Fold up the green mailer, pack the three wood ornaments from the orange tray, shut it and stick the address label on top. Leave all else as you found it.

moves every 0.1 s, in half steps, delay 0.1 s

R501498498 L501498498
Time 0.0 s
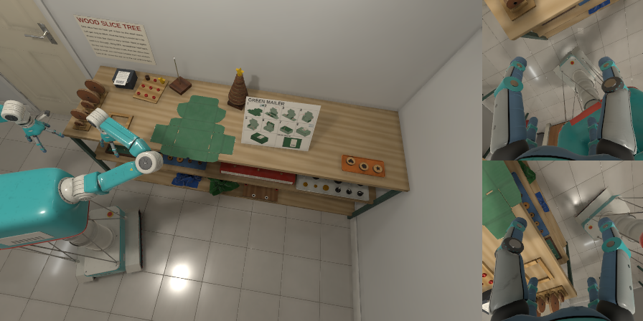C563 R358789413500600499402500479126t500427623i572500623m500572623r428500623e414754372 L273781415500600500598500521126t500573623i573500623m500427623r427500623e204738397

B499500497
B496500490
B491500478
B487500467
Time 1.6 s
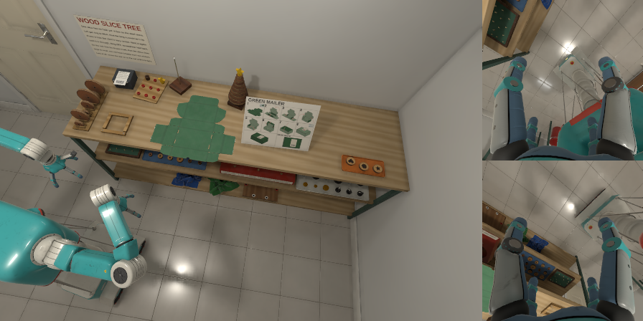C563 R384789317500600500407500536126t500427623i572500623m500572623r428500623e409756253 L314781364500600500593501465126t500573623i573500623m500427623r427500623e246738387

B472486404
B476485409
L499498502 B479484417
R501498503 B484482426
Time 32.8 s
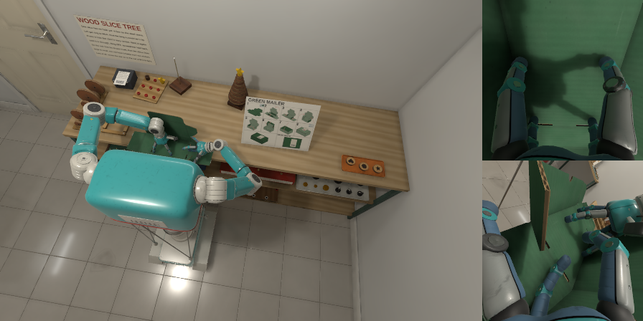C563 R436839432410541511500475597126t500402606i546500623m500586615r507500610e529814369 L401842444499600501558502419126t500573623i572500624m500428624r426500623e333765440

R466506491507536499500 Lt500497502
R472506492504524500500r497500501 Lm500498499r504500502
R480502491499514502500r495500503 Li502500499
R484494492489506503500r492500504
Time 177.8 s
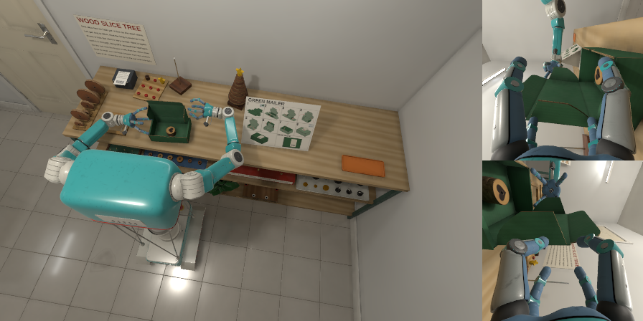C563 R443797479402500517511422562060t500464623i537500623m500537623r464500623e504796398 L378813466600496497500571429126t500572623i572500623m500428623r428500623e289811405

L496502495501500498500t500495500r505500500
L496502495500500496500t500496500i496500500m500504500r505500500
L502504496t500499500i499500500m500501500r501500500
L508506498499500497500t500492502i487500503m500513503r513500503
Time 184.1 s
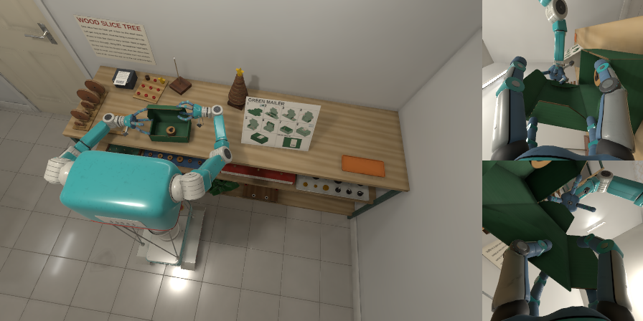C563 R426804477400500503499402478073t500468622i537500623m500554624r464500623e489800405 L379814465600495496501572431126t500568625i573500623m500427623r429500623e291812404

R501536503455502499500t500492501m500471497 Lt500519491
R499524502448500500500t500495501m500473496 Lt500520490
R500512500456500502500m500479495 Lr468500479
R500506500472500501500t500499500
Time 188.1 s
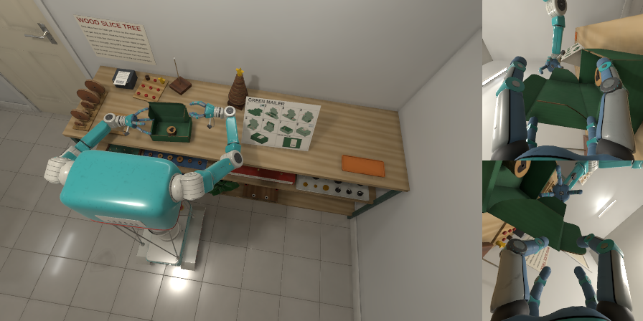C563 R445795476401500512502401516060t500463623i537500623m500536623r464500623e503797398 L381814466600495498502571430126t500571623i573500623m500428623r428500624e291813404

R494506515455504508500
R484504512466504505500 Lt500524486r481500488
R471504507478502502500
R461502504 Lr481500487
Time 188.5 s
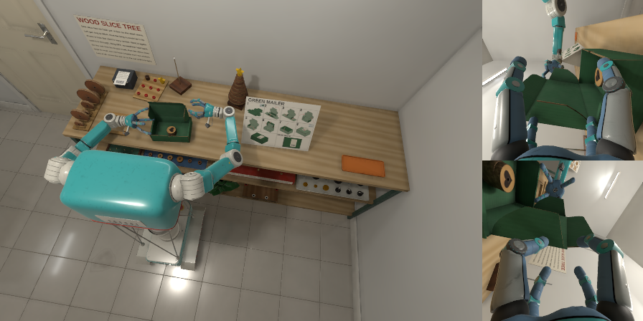C563 R442796478401500515507411544060t500463623i537500623m500536623r464500623e502797399 L381814466600495498502571430126t500571623i573500623m500428623r427500625e291812405

R454500505 Lr481500487
R452498509505496498500e481498515 Lt500524487r482500487
R455494512510494498500e476488524 Lr482500486
R462486521515492497500e469482533 Lt500523487r482500485
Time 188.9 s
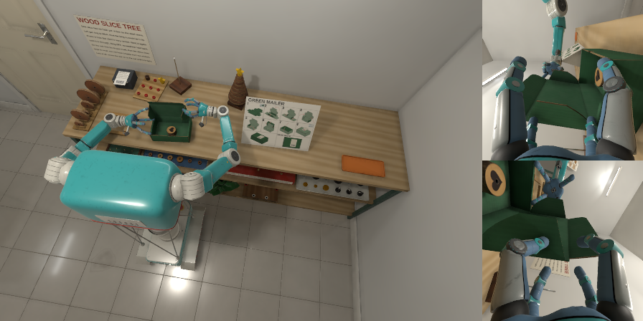C563 R432796480401500513505410543060t500464623i537500623m500536623r464500623e498796402 L381814466600495497502571429126t500571624i573500623m500428623r428500624e291812405

R470480523523492494500e468478535 Lr483500486
R482482517534492495500
R491484509543492496500 Lt500523486
R494490503548494496500 Lr481500491
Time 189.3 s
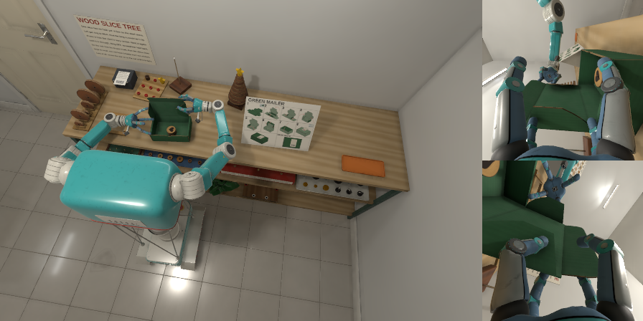C563 R427793483400501507501403525061t500462623i537500623m500536623r464500623e492792408 L381814466600494497502570429126t500572623i573500623m500427623r429500620e292812405

R496496498550494495500
R498504495551492498500t500502500 Lr481500492
R499514493547492498500m500501500 Lr480500492
R499526493538496497500
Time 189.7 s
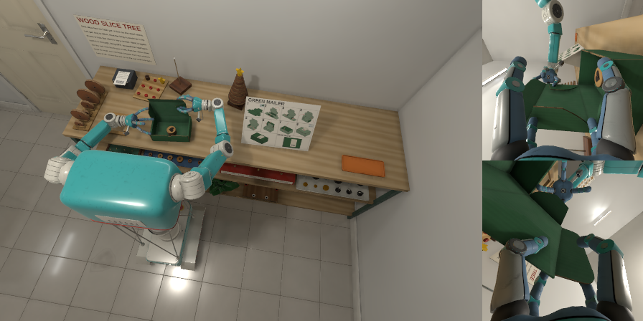C563 R427793481400502502498401484059t500465623i537500623m500537623r464500623e489793409 L381814466600495497502571429126t500571623i573500623m500427623r428500621e292812405

R498530495525498500500t500499501
R497522501513500500500
Rt500493502m500496500 Lr481500490
Rt500490502 Lt500523487
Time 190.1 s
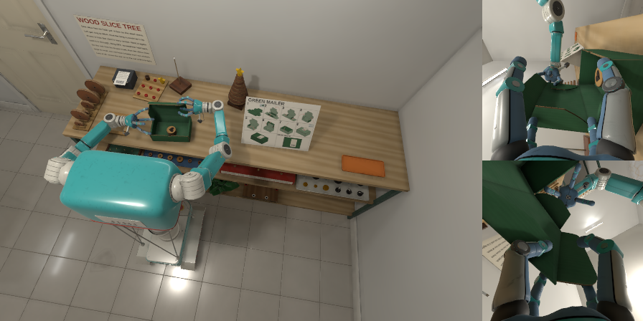C563 R427796480400501501499404473057t500471622i537500623m500542623r464500623e488795408 L381814466600495498502571430126t500571623i573500623m500427623r428500623e291812405

Rt500488502m500493500
R498514504504502497500t500487502m500492500
R497522501513500498500t500486502m500492500
R496530498518500496500t500486501m500491499
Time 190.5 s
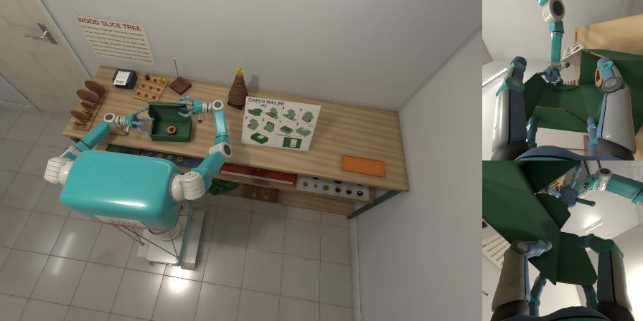C563 R427796480400501501499404471061t500468623i537500623m500542623r464500623e488795408 L381814466600495498502571430126t500571623i573500623m500427623r427500623e291812405

R496536500514500496500t500487501m500489499
R497532501508500498500t500489501m500488499
R496522503m500487499
Rt500495500 Lr481500489
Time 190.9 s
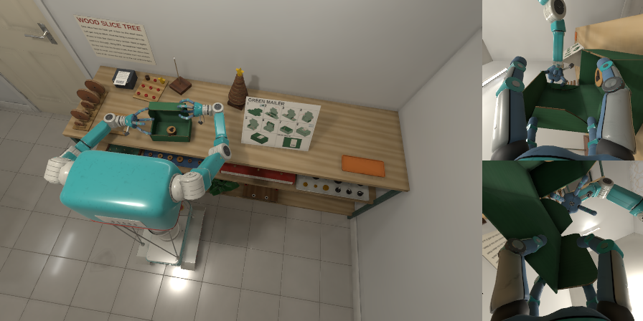C563 R427801479400501501499407462070t500458624i537500623m500541624r464500623e487797407 L381814466600495498502571430126t500571623i573500623m500427623r427500623e291812405

Rt500497500m500486498
Rt500498500
Rt500499500m500487498
R498508504498502499500t500501500m500487498 Lt500523488
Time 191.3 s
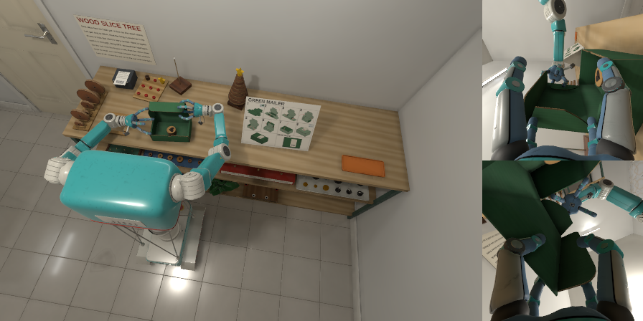C563 R427801479400501501499408462067t500458624i537500623m500538623r464500623e487797407 L381814466600495498502571430126t500571623i573500623m500427623r427500623e291812405

hold
Rt500502500
Rt500502500
Rt500502500
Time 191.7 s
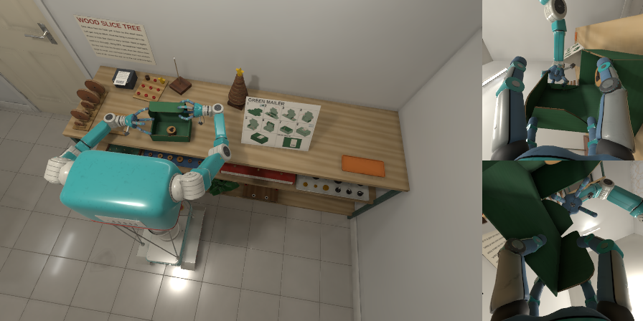C563 R427801479400501501499408462064t500460624i537500623m500536623r464500623e487797407 L381814466600495498502571430126t500571624i573500623m500427623r427500623e291812405

Rt500503500 Lt500523486
hold
R498512504496500498500t500503499 Lt500524486
R497524501492500498500e500500500
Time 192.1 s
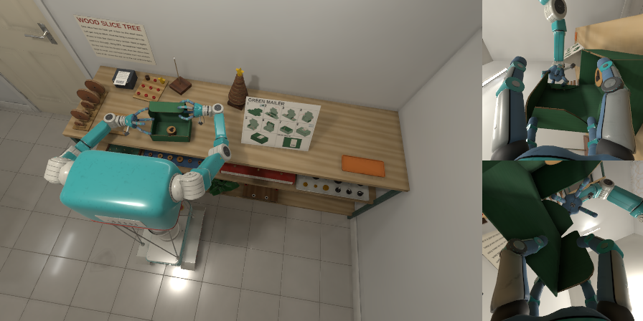C563 R427802479400501501498407462060t500463623i537500623m500536623r464500623e487797407 L381814466600495498502571430126t500571623i573500623m500427623r427500623e291812405

R497536501480500499500t500501500e498502499
R499538502464502499500m500490497e496504500
R499532502455502499500e496502500
R499524502451502499500t500498500e497500501 Lt500524485r481500488
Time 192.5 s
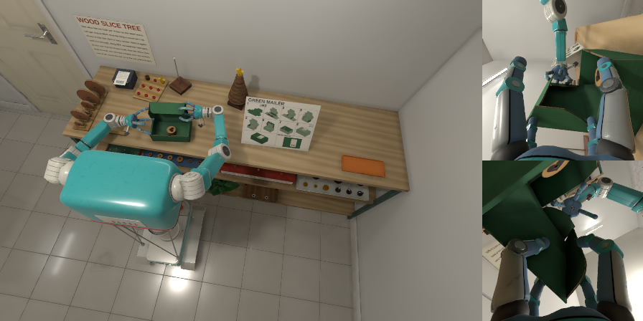C563 R427807478400501501499402483059t500465623i537500623m500537623r464500623e487797407 L381814466600495498502571430126t500571624i573500623m500427623r427500624e291812405

R499518502448502500500e499502502
R500516504448502500500m500488498e499500502 Lt500525485
R500514504455502499500m500486498e501498503
R500514504474500498500m500484498
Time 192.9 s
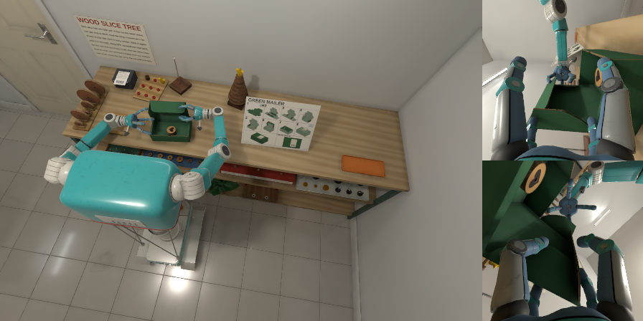C563 R427808479400501501499401513065t500463623i537500623m500541623r461500623e487797407 L381814466600494497502571430126t500571624i573500623m500427623r428500623e292812405

R501512503488500498500m500483497 Lt500525484r480500489
Rm500482497r504500499
Rm500482497
Rm500482497r504500500 Lt500526484
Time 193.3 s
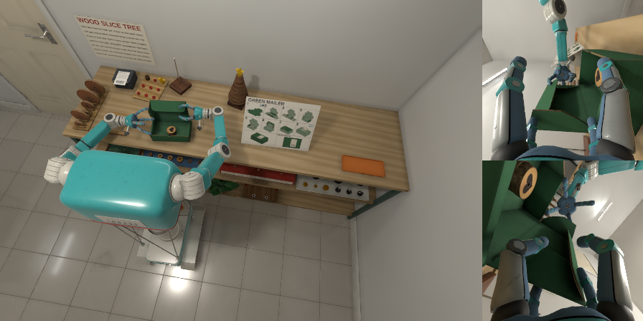C563 R427809479400501501499402519063t500463623i537500623m500539623r461500623e487796408 L381814466600494497502571430126t500571624i573500623m500427623r428500623e292812405

Rr505500500
Rm500484497
Lt500526483
Rr505500499
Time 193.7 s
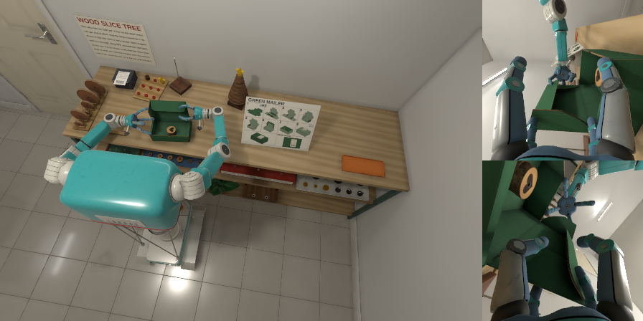C563 R427809479400501501499402519058t500463623i537500623m500534623r462500623e487796408 L381814466600494498502571429126t500572624i573500623m500427623r428500623e292812405

Rm500488496 Lt500527483
Rm500490496r505500499
Rm500491497r505500499
Rm500493497
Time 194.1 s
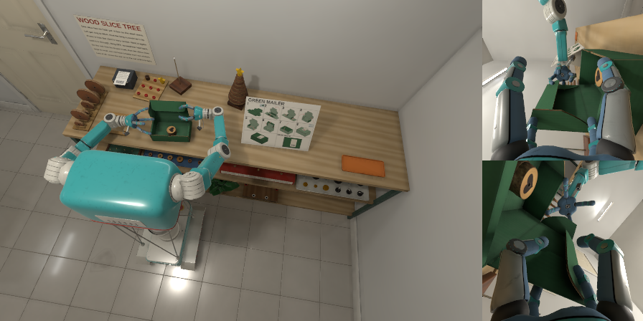C563 R427809479400501501499402519056t500463623i537500623m500532622r463500623e487796408 L381814466600494498502571429126t500572624i573500623m500427623r428500623e292812405

R502512501492500498500m500493498
R501514503482500500500m500494498r505500499 Lr480500489
R503512504485498499500m500494499 Lr480500490
R503506504504498497500m500494499 Lr481500490
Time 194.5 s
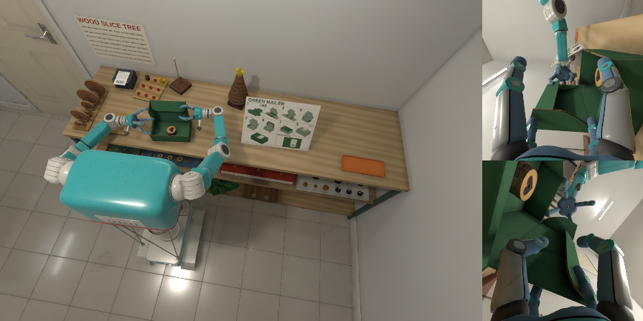C563 R427809479400501500499403524058t500463623i537500623m500534622r462500623e486796409 L381814466600494498502571429126t500572624i573500623m500427623r428500623e292812405

R503498504523500499500m500494499r506500499
R500490504537500499500m500495499r506500499
R500482504544500498500
R503474504546500499500m500497500r505500500
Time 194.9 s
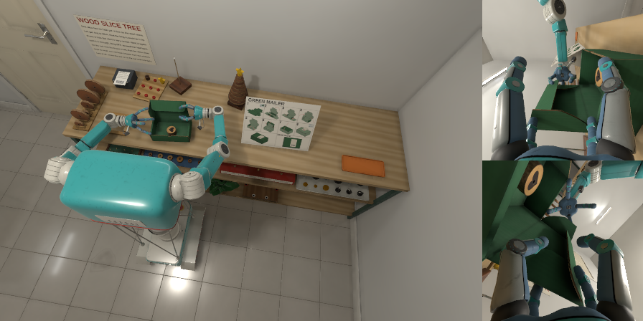C563 R427808480400502500498400503056t500463623i537500623m500532622r464500623e486796408 L381814466600494498502571429126t500572623i573500623m500427623r427500624e292812405

R509464500538500500500m500499500
R520450497525500500500m500500501
R535448494513500500500m500501500
R555464491506500501500m500503500e542490488 Lr482500488
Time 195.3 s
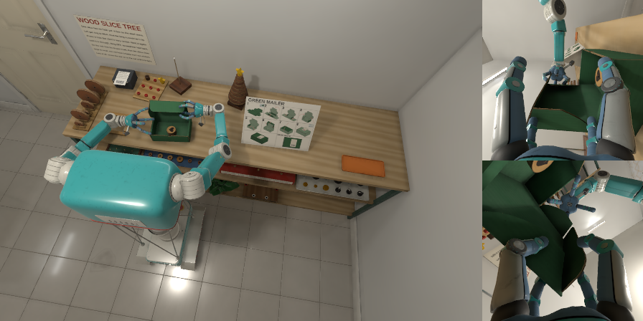C563 R431798479400502501498403477056t500463623i537500623m500532623r467500623e491795407 L381814466600494498502571429126t500572623i573500623m500427623r427500624e292812405

R566474487509502500500m500504500r501500499 Lr482500488
R571476481521504500500r498500500 Lr482500488
R556478480522504501500m500503500r496500500 Lr482500487
R528488490513504500500 Lt500527482r483500487
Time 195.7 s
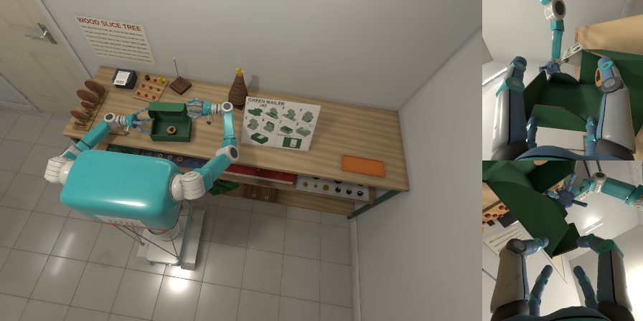C563 R444793475400502503497406467059t500463623i537500623m500535623r467500623e500795401 L381814466600494497502571429126t500572623i573500623m500427623r427500624e292812405

Rr497500500
Lr483500486
R499500502
hold
